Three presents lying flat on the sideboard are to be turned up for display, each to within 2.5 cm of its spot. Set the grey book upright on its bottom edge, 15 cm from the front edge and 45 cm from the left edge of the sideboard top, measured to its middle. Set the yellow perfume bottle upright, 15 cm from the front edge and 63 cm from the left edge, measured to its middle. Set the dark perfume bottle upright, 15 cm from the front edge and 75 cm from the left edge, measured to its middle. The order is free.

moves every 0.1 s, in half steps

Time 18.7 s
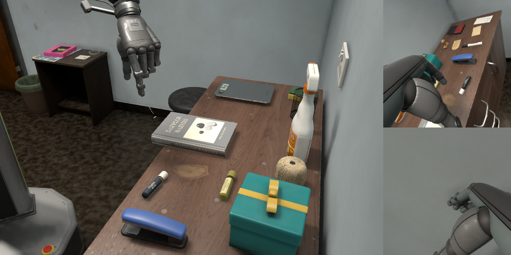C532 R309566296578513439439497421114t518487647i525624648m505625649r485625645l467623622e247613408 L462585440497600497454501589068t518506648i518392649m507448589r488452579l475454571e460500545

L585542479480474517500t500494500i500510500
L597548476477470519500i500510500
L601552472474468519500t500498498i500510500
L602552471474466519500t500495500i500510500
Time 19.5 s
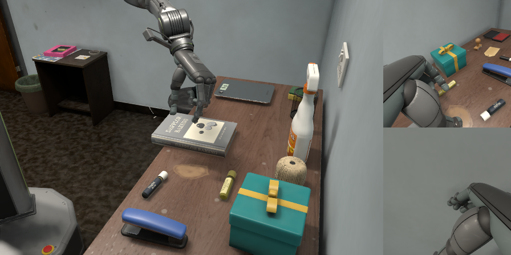C532 R309566296578514439439497421114t518487647i525624648m505625649r485625645l467623622e247613408 L498603428479592466423506564037t518485648i518411649m507448588r488452579l475454571e455544543

L607562464478466518500t499500500
L604562464480466517500t500492499i501511498m500500498r500500498l500500499
L601558466480464517500t500499500i500501500m500501500r500499500l501500500
L597556468480466517500t500496500m500500501r500500501
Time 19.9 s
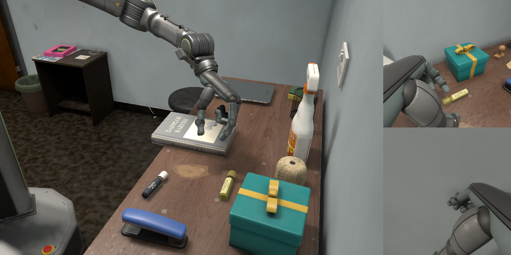C532 R309566296578514439439497421114t518487647i525624648m505625649r485625645l467623622e247613408 L513613422477585453413504550029t518479648i519417648m507448587r488452578l475454571e453560531

L583554470481468515500t500498500i499495501m500500501r500500501
L564552471484474512500t500497500
L539544474490480507500
L517534478
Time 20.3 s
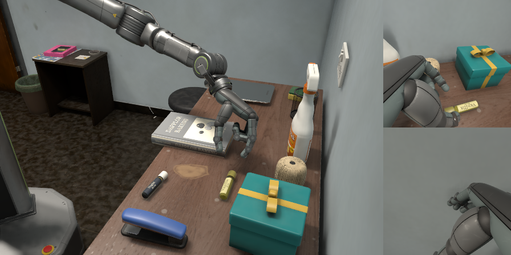C532 R309566296578514439439497421114t518487647i525624648m505625649r485625645l467623622e247613408 L526623416478578441406500535029t518477648i518412650m507448588r488452579l475454571e452569518

L505520485
hold
hold
hold
hold
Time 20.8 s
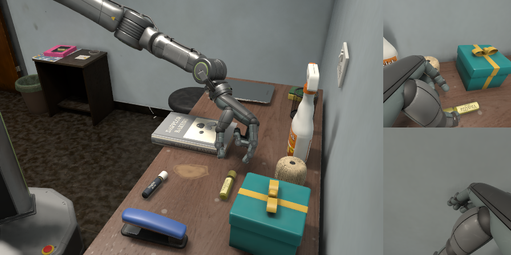C532 R309566297578513439439497421114t518487647i525624648m505625649r485625645l467623622e247613408 L526625414479578441406500534029t518477648i518412650m507448588r488452579l475454571e452571514

hold
L496494501
L497492503
L497492503
hold
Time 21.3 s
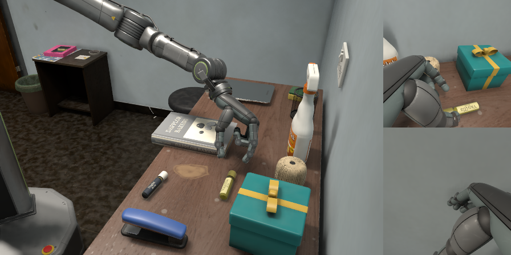C532 R309566296578513439439497421114t518487647i525624648m505625649r485625645l467623622e247613408 L526625415479578441406500533029t518477648i518412650m507448588r488452579l475454571e452571515

hold
L493506496
L489516486499500501500
L485530476
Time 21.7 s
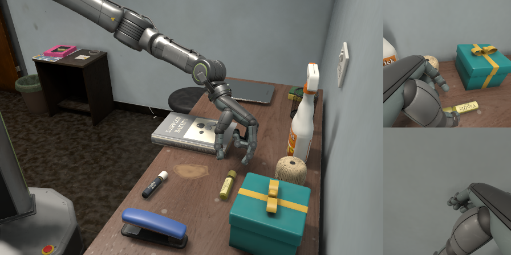C532 R309566297578513439439497421114t518487647i525624648m505625649r485625645l467623622e247613408 L526626414479578441406500534029t518477648i518412650m507448588r488452579l475454571e451572514

L481540469
L481546469
L482544470t500498500i500503500
L486536474t500495500i500506500
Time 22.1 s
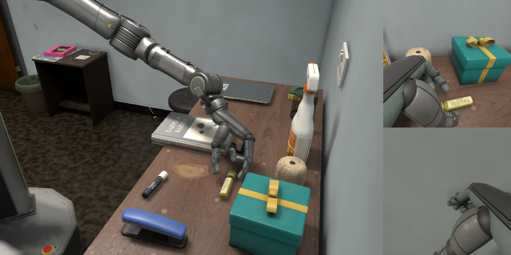C532 R309566296578514439439497421114t518487647i525624648m505625649r485625645l467623622e247613408 L523634408478577440406500534027t518476648i518414650m507448588r488452579l475454571e449576508

L488530479
L490524484t500499500i500502500
L493516487t500495499i500507499m500500499r500500499l500500499
L496508493t500499500i500501500m500499500r499500500l499500500
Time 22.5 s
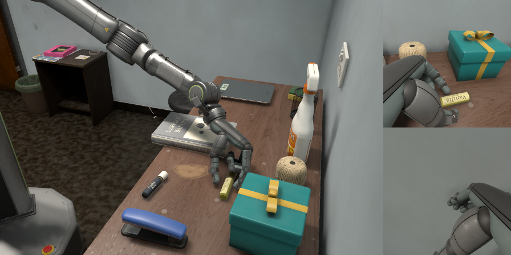C532 R309566296578513439439497421114t518487647i525624648m505625649r485625645l467623622e247613408 L522638405479577440406500534018t518471648i518420649m507449588r488452578l475454571e447579503

L497502497t500499500r499500500
Lm500500501r500500501
Lt500499500i500503500r501500500l501500500
Lt500496500i500506500
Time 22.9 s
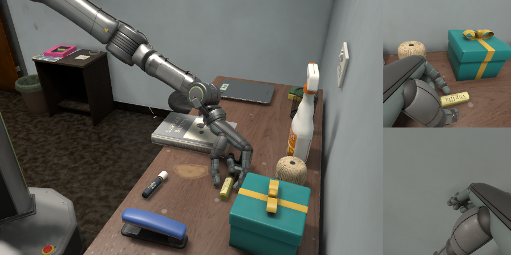C532 R309566297578513439439497421114t518487647i525624648m505625649r485625645l467623622e247613408 L522639405479577440406500534019t518471648i518419650m507448588r488452579l474454571e447580502

Lt500496500
Lt500496500i500506499
Lt500496500i500507499
Lt500496500i500506500
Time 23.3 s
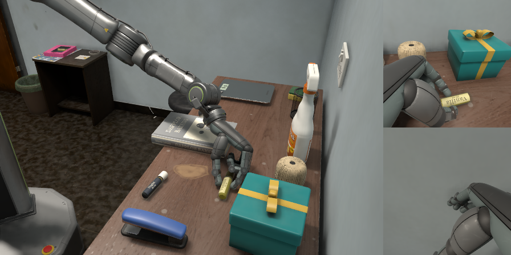C532 R309566296578513439439497421114t518487647i525624648m505625649r485625645l467623622e247613408 L522639405479577440406500534010t518465648i519427649m507448589r489452579l475454571e447580502

Lt500496500i500499500
Lt500495498i501505498m500500499l500500499
Lt501489497i502512496m500500496r500500497l500500497
Lt501485495i503517494r500500496l501500497
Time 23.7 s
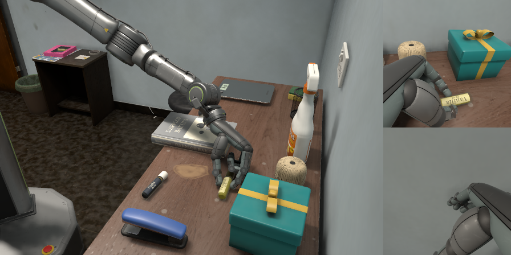C532 R309566296578513439439497421114t518487647i525624648m505625649r485625645l467623622e247613408 L522639405479577440406500534008t518464648i519429649m508448586r489452577l475454569e447580502

Lm500500496l501499497
L496490501t501483495m500500496r500500496l501499497
L496484501m500500496l501499497
L497472503t502484495m500500496r499500497l500500497
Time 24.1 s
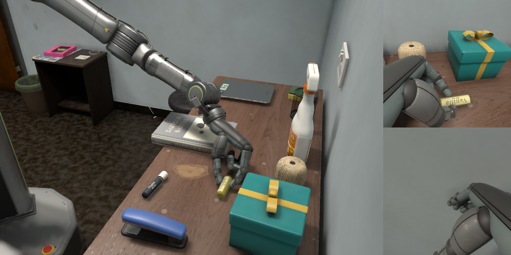C532 R309566296578513439439497421114t518487647i525624648m505625649r485625645l467623622e247613408 L522638405479577440406500533007t517464647i520429648m508448582r489452573l475453565e447579503

L499464501t503484495m500500496r499499497l500500497
L499454501
L497450500i501515495m500500497r500499497l500499498
L497452500
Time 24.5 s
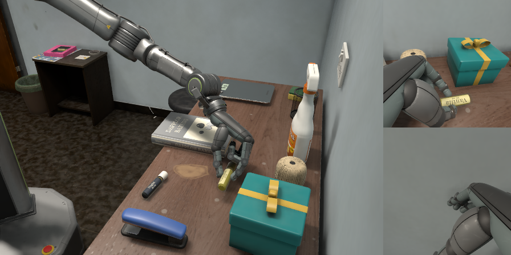C532 R309566297578513439439497421114t518487647i525624648m505625649r485625645l467623622e247613408 L522632405479578440406500533007t517464647i519429648m508448577r488452569l475452562e448577506

L496462501500502500500t504484495m500499498r500499498l500499498
L496476501
hold
L497494500t502484496m500499499r500498499l500499500
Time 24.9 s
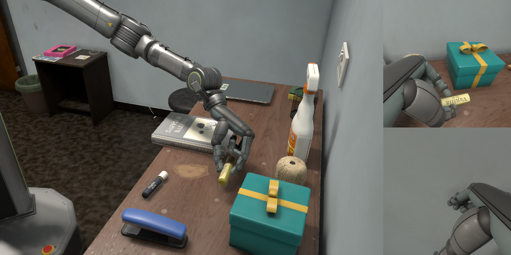C532 R309566297578513439439497421114t518487647i525624648m505625649r485625645l467623622e247613408 L522628405478578441406500534008t519463647i519429649m508447576r488451567l474451561e450575507

hold
hold
L497494503504500499500
L497494506511502495500
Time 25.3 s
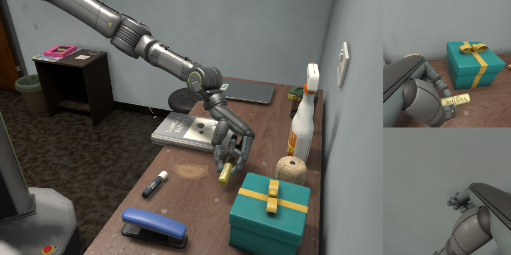C532 R309566296578513439439497421114t518487647i525624648m505625649r485625645l467623622e247613408 L522628405478578442406500534008t518464648i519429649m508446575r488449567l474450561e450575507

L496492510523504492500
L494490514533506488500
L494488517538506485500
L493488518541506482500
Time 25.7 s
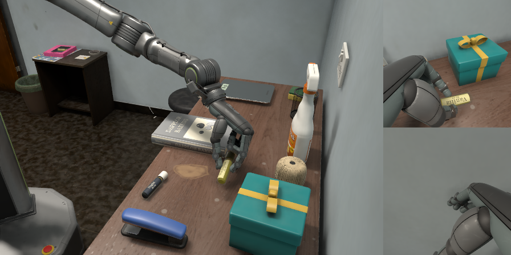C532 R309566296578513439439497421114t518487647i525624648m505625649r485625645l467623622e247613408 L521627408483589458407500537008t518464648i519429649m508446575r488449567l474450561e451574507

L491488520544504482500
L491490520546504481500
L488490520546504481500
L486490520544504480500
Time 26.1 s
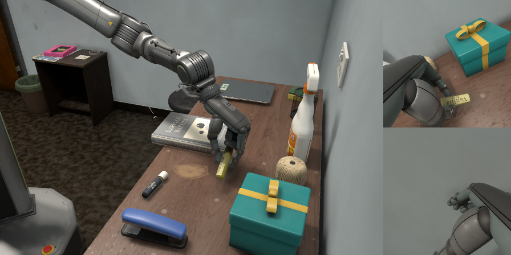C532 R309566296578513439439497421114t518487647i525624648m505625649r485625645l467623622e247613408 L521627412492598482408500539008t518464648i519429649m508446575r488449567l474450561e451574504

L483488519544502480500
L480488519544502480500
L478488521546502481500
L477488519546502481500
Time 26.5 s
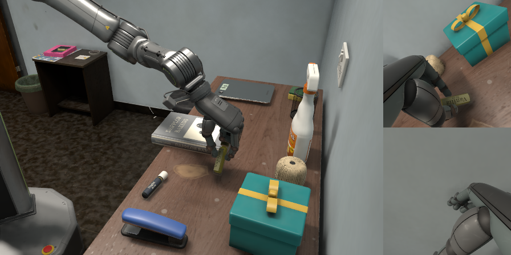C532 R309566297578513439439497421114t518487647i525624648m505625649r485625645l467623622e247613408 L518625417504600508408500540008t518464648i519429649m508446575r488449567l474450561e449577499

L474488519546502481500
L476490521544500480500
L477492522544500480500
L478494524544500480500
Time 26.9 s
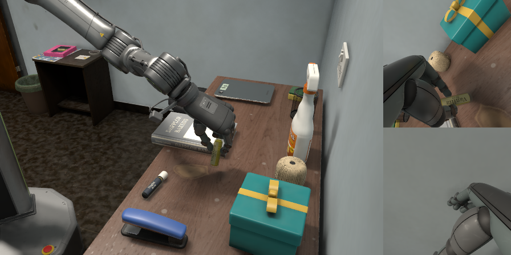C532 R309566296578513439439497421114t518487647i525624648m505625649r485625645l467623622e247613408 L516623421515593532409501540008t518464648i519429649m508446575r488449567l474450561e445582492

L480496522544502480500
L480496522543502481500
L480498522541502482500
L480496519537500484500
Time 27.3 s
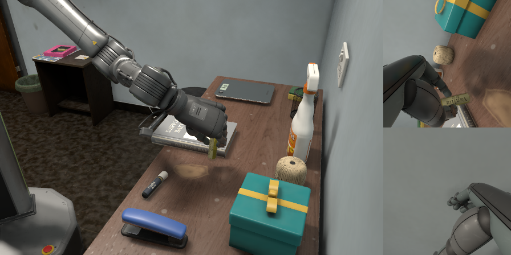C532 R309566296578514439439497421114t518487647i525624648m505625649r485625645l467623622e247613408 L513623426525581553409501541008t519464648i519429649m508446575r488449567l474450561e439587486

L480498517534500486500
L481500515531500486500
L483508511527500488500
L484516510523500489500
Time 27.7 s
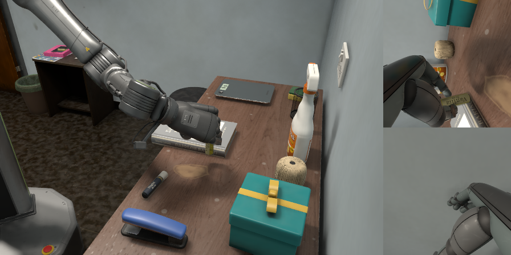C532 R309566296578513439439497421114t518487647i525624648m505625649r485625645l467623622e247613408 L511623429531568566409500542008t519464648i519429649m508446575r488449567l474450561e434592482

L487526507517500492500
L490532507
L493532504506500497500
L494528503
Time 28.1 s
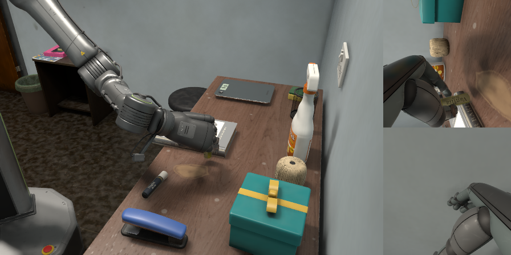C532 R309566296578514439439497421114t518487647i525624648m505625649r485625645l467623622e247613408 L510628430532563570409500541008t519464648i519429649m508446575r488449567l474450561e429595479

hold
L499506501
hold
hold
hold
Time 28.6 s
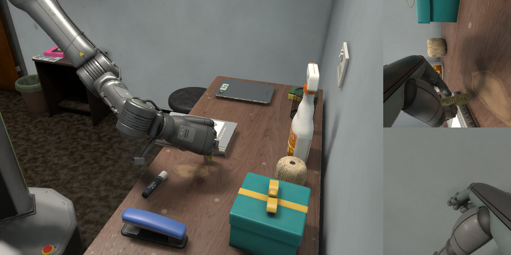C532 R309566296578513439439497421114t518487647i525624648m505625649r485625645l467623622e247613408 L510630430532563571409500541008t518464648i519429649m508446575r488449567l474450561e428596479

Lt501488496i502511496
L497498500t500496499i500504499
Lt500501500i500499500
hold
Li500499500
Lt500501500
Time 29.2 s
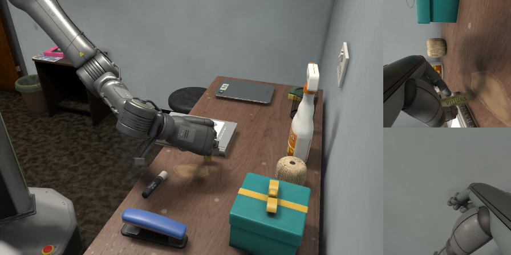C532 R309566296578513439439497421114t518487647i525624648m505625649r485625645l467623622e247613408 L510630430532563571409500542011t518465648i519427649m508446575r488449567l474450561e428596479

Lt500503500i499497500
L497494500t500507500i499492500m500502503r500501502l501502502
L492484489t500509500i500489500m500501504r500501504l501503504
L485472476499500501500t500509500i500489500m500501509r500504506l501502507
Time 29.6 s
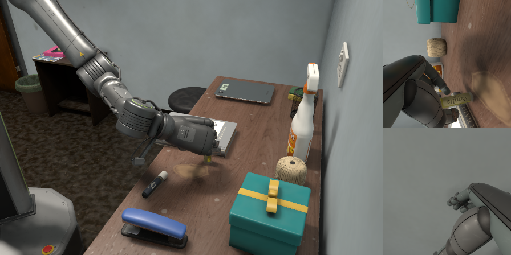C532 R309566296578513439439497421114t518487647i525624648m505625649r485625645l467623622e247613408 L510630430532563571409500541018t518470648i518421649m508447577r488450568l474452562e428596479

L475450457493500504500t500505500m500500506r500502507
L470436449484500507500m500500507l501501503
L470442457473502512500m500500505r500499504l500500502
L475460474463502516500r500500502l500500502
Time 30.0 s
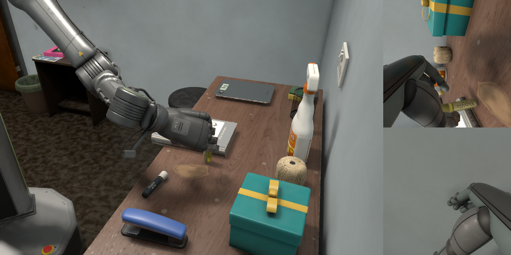C532 R309566296578513439439497421114t518487647i525624648m505625649r485625645l467623622e247613408 L505622421531569565409500542029t518477648i518412649m508448587r489452576l475454569e430594475

L478480491459502520500r500500502l500500502
L477490500454502522500
L474492502454502522500
L473492504454502522500
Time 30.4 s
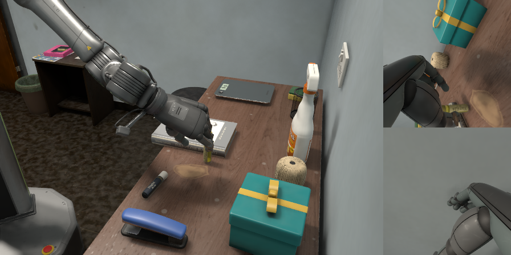C532 R309566297578513439439497421114t518487647i525624648m505625649r485625645l467623622e247613408 L502620419523586545410501543029t518477648i518412649m508448588r489452578l475454570e435591485

L473490504454502522500
L474490502454504525500
L473492504454504525500
L473492504454502525500
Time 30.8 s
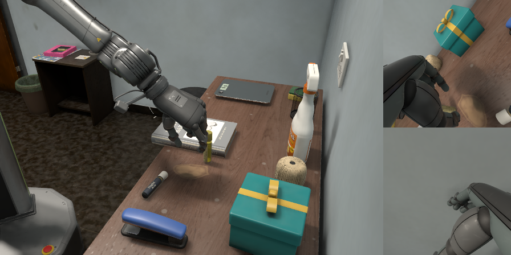C532 R309566296578513439439497421114t518487647i525624648m505625649r485625645l467623622e247613408 L497619418512597521411501545029t518477648i518412649m508448588r489452578l475454570e441586499

L470492504454502525500
L469490502454502525500
L467490504454502525500
L467492504454500525500
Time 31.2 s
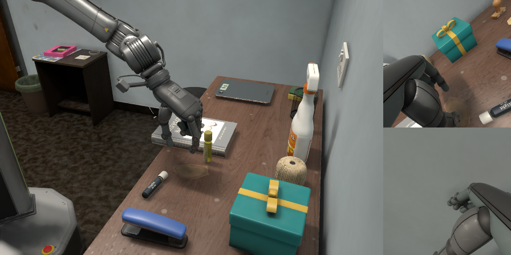C532 R309566297578513439439497421114t518487647i525624648m505625649r485625645l467623622e247613408 L492618417499600496411501546029t518477648i518412649m508448588r489452578l475454570e445580514

L470494504454500525500
L472496505454500525500
L472498505454502525500
L470502507456500523500
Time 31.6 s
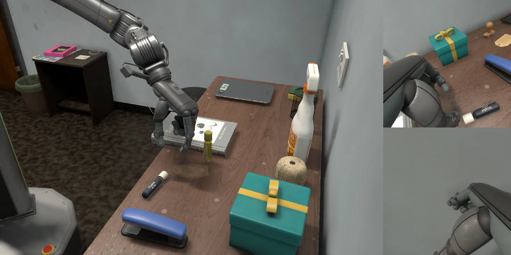C532 R309566297578513439439497421114t518487647i525624648m505625649r485625645l467623622e247613408 L486618416485594471411500546029t518477648i518412649m508448588r489452578l475454570e445575527

L474508505460500522500
L474516502466498519500
L479524495474498514500
L482528490483498508500
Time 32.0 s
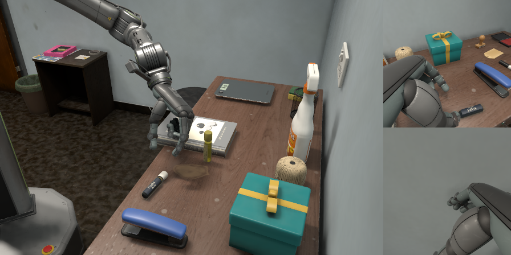C532 R309566297578513439439497421114t518487647i525624648m505625649r485625645l467623622e247613408 L482620415475584452411500546029t518477648i518412649m508448588r489452578l475454570e442575534

L487522490
L493510496
hold
hold
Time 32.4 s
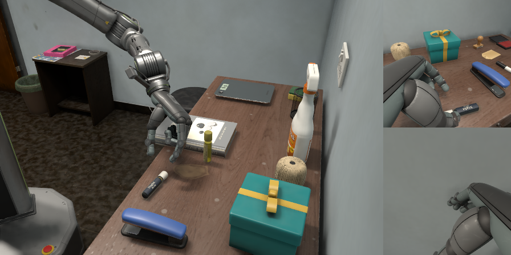C532 R309566296578514439439497421114t518487647i525624648m505625649r485625645l467623622e247613408 L480623414474582449411500545029t518477648i518412649m508448588r489452578l475454570e440578534

L493508496500502500500
L490520487
L483538477500504500500
L479548470
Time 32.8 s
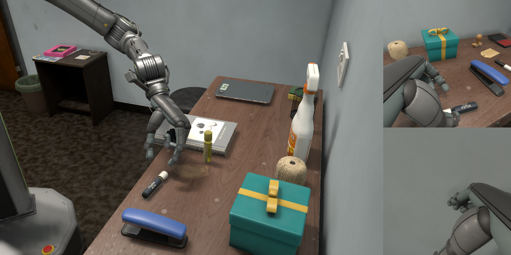C532 R309566297578513439439497421114t518487647i525624648m505625649r485625645l467623622e247613408 L479626412473582449411500547029t518477648i518412649m508448588r489452578l475454570e438581532

L478552468500504500500
L479550470t500498500i500501500
L482544476t500495500i500504500
L485538481
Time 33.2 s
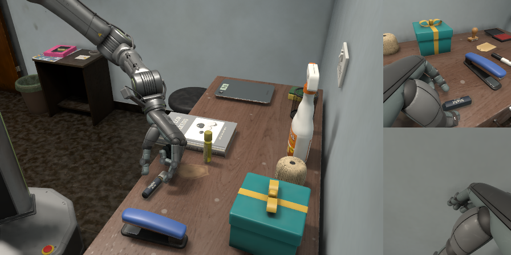C532 R309566296578514439439497421114t518487647i525624648m505625649r485625645l467623622e247613408 L476635407472582450412500548026t518475648i518414649m508448588r489452578l475454570e432589525

L489526486t500496500i500504500
L493518490t500496499i500504499
L494510494t499500500i500501500
Lt500499500i500501500
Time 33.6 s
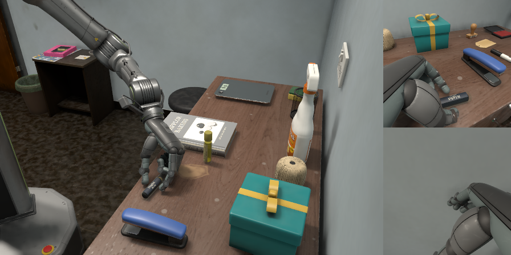C532 R309566296578513439439497421114t518487647i525624648m505625649r485625645l467623622e247613408 L475639404472582450412500548020t518470647i518418649m508448588r489452578l475454570e430592522

Lt500494499i501507499m500500498r499500498l500500499
Lt500499500i500501500m499500501r499500501l500500501
Lt499497501i499502501r500500501
Li499501501
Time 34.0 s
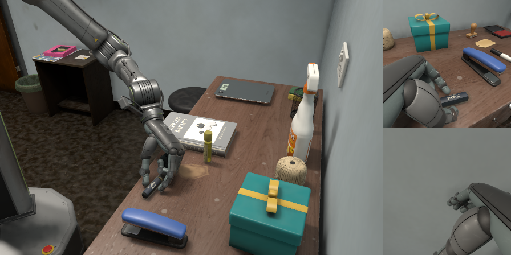C532 R309566297578513439439497421114t518487647i525624648m505625649r485625645l467623622e247613408 L475639404472582450412500548017t518468648i518420649m507448588r488452578l474454571e429592522

Lt500496500i500504500
Lt500494500i500506500
Li500506500
Lt500495500i500506500
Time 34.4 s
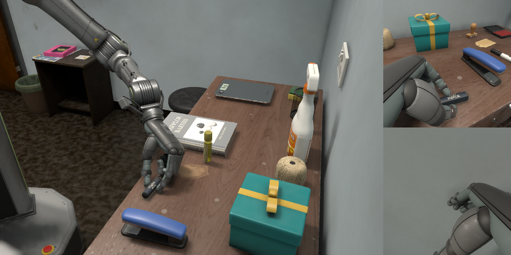C532 R309566296578513439439497421114t518487647i525624648m505625649r485625645l467623622e247613408 L475639404472582450412500548008t518463648i518425650m507448589r488452579l474454571e429592522

Lt500498499i500503499
Lt501492497i501508497m500500498r500500498l501500498
Lt501485495i502514495m500500496r500500496l501500497
Lt502482494i503517494
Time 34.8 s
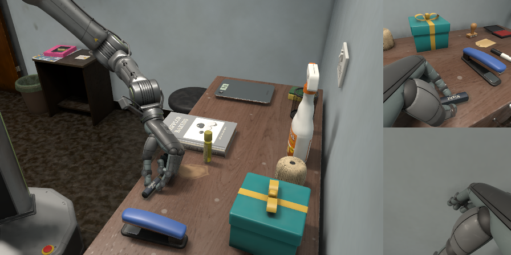C532 R309566296578513439439497421114t518487647i525624648m505625649r485625645l467623622e247613408 L475639404472582450412500548006t518462648i518428649m507448587r488452577l475454569e429592522

L497492500m500500496r500500496l501499497
L497484500t502483495m500500496r500500497l501499497
L499474501m500500496r500500497l501499497
L499464501m500500496r500499497l500500497
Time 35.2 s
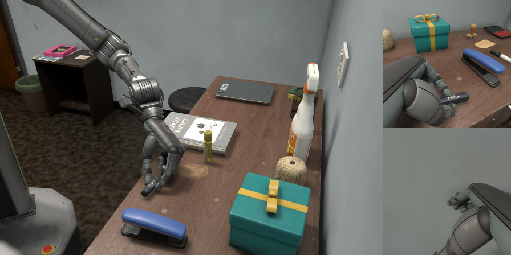C532 R309566296578513439439497421114t518487647i525624648m505625649r485625645l467623622e247613408 L475638404472582449412500548006t518461648i519428649m507447582r489452572l475452566e430592522

L497456503
L496450501m500500497r500499497l500500497
L497454500m500500497r499499497
L497464500
